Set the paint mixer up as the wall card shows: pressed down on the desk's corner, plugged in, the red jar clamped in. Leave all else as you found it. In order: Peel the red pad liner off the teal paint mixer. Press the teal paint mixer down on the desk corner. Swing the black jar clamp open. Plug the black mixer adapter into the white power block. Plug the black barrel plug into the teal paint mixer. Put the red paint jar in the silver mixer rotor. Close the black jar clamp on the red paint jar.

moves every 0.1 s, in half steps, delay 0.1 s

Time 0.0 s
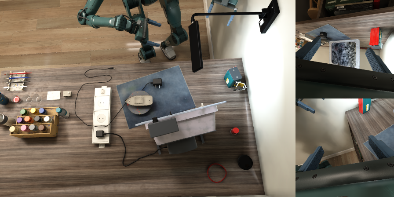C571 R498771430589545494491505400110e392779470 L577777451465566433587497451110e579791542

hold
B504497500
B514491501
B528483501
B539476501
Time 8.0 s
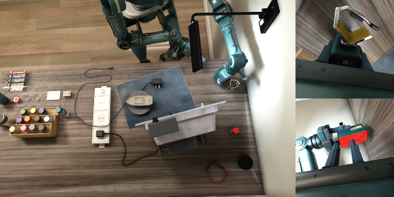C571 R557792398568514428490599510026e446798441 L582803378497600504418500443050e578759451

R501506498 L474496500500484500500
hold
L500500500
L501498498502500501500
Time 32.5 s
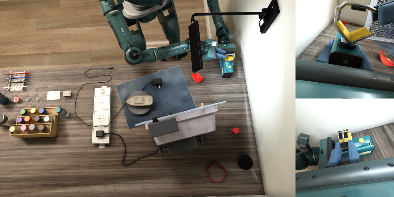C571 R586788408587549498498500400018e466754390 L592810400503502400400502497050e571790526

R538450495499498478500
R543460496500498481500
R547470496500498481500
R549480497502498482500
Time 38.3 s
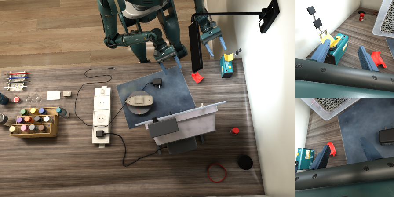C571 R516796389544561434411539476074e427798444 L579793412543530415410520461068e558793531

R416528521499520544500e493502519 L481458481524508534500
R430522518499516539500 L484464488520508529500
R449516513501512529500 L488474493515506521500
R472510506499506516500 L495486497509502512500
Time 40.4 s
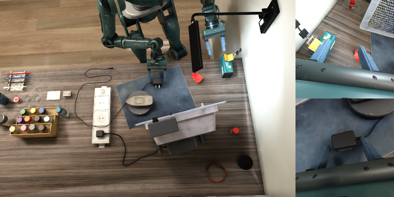C571 R493817382500571430400500500072e424797444 L573781406523557421404501472068e570793510

R500500500500500500460
R500500500500500500460
R500500500500500500490
R500500500500500500490
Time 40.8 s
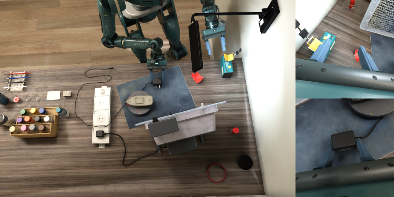C571 R493817382500571430400500500051e424797444 L573781406523557421404501472068e570793510

R500500500500500500490
hold
R500496500
R500480500
R501458498498502499500
R506436494490508489500
R511426490480516478500
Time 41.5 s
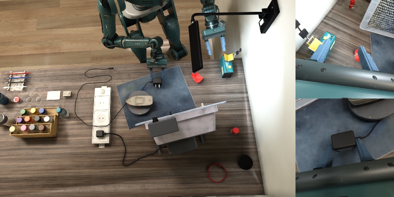C571 R493814382500571430400500500051e425797443 L573781406523557421404501472068e570793510

R517442487468526464500
R522466483457536452500
R522478483455538447500
R519480484458534443500e512504519
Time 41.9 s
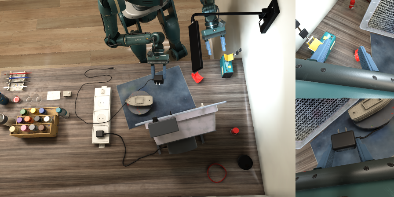C571 R497800379501552415405528516051e429798446 L573781406523557421404501472068e570793510

R517482484465530436500e506502501
R513482482471524428500e502500497
R512484481478516425500e496498502
R509486482486508423500e491500511
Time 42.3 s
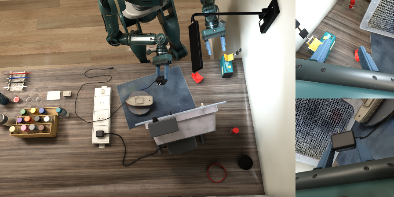C571 R500796375498527404435573522051e431799448 L573781406523557421404501472068e570793510

R505488484492500422500e483500520
R504488486496496420500
R504488486498494419500
R503488488505492420500
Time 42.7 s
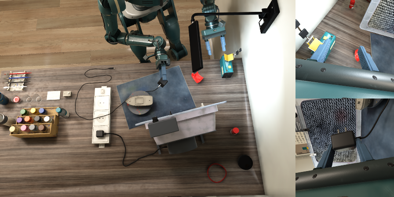C571 R502793371510517402489598516051e427799451 L573781406523557421404501472068e570793510

R500490493512494423500
R497494498523498425500
R497496505536500431500e494498517
R497498512548502438500
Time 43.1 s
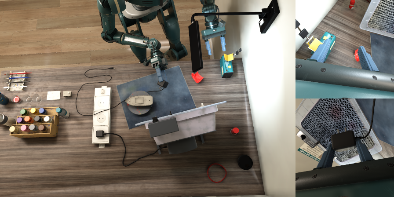C571 R502791370523516404545586525051e423798455 L573781406523557421404501472068e570793510

R495502520560502452500
R495506527568502462500e519504495
R498506534572500467500
R500508538572498471500
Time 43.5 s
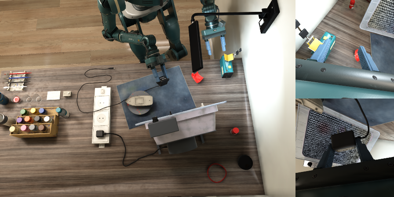C571 R501791374533544417573544553051e424798456 L573781406523557421404501472068e570793510

R502504534560496479500
R500502526544498485500
R500500514524500491500
hold
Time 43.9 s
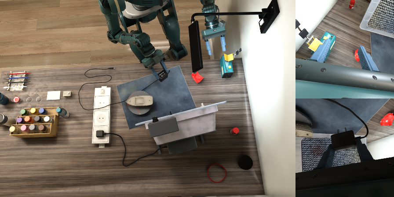C571 R501792381545570444576504565051e432799453 L573781406523557421404501472068e570793510

hold
R500500500500500500500
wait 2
B500500494
B500501483
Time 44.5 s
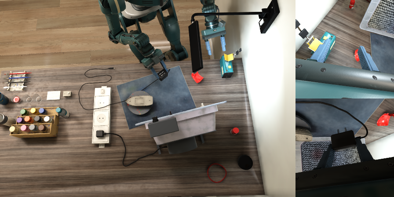C571 R501792382546571446576500565051e433799453 L573781405523557421404501473068e570793510

B500502470
B500502459
B500502449
B500502440
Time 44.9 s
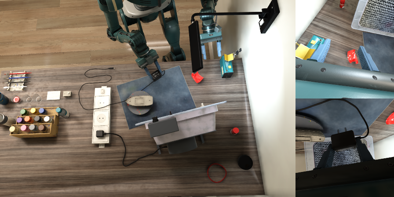C571 R490792381540571442582500557051e430799458 L564781397515557419402501483068e572793503

B501503433
B501504429
B500504426
R500500500 L500500500 B500503425
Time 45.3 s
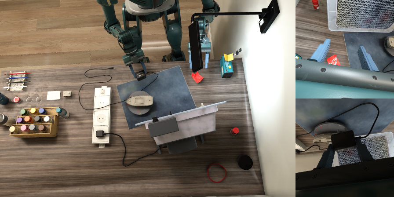C571 R468792382527571435592500538051e426799469 L544781382498557418400501503068e573793485

B500503425
B501503429
B501503435
B500503442
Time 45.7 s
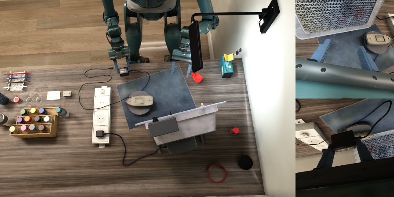C571 R445792389512571430599500517051e423799484 L519781372479557421403501526068e571793465

B500502450
B500501460
B500501471
B500501483
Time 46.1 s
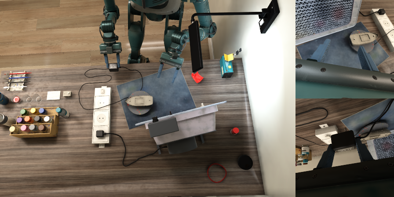C571 R431792396501571429600500502051e424799494 L502781368468557425408501539068e566793452

hold
hold
R493502484 L525512494494502499488 B500500500
R488504467 L552524488489506495500
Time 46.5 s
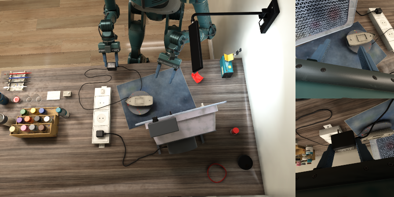C571 R430792397500571429600500500051e424799495 L501781368466557425409501541067e565793450

R484506450 L578538480484508495500
R480508438 L595546476480510495500
R476508433 L605548475478506494500
R476508433 L607542475479500496500
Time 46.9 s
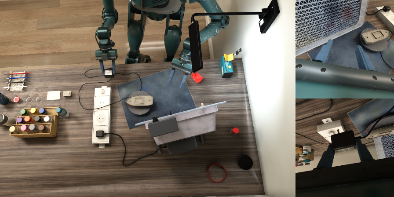C571 R425793385500571430600500500051e422799486 L519790363464549420412511546056e583786461

R476508433500498500500 L613534473481488500500
R477510434 L620524473482474506500
R474510435 L626516475485458512500
R474508435 L631508478489444517500
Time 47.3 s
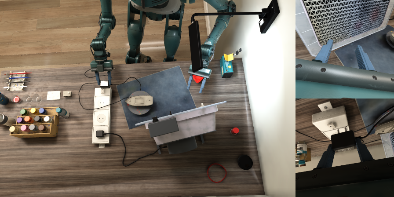C571 R420796370501571430600500501051e419796474 L546798358475537410406515532056e592780474

R476508433 L632498481492432524500
R478508437 L633494483495426527500
R480506448 L629492486497422528500
R486504461 L623490487501422529500
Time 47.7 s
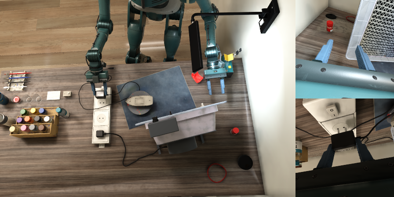C571 R414797355501571430600500501051e417792463 L575798354517532407402498482056e570792480

R492502479 L614492479508430529500
L604496465515442528500
L574500445527470524500
L542500425539500517500
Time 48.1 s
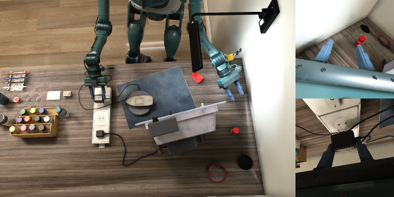C571 R413798351501571430600500501051e416790459 L598798347548547426422484439056e550799459

L509502416543528510500
L484504415543548506500
L473506418543558506500
L471506421543560506500
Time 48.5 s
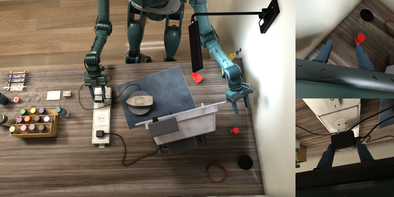C571 R413798352501571430600500501051e416790459 L599799329527572436410497457056e564788434

L475506438535552505500
R500500500498498499500 L481502455526538504500
L489500477513520501500
R500500500500500500500 L495498492
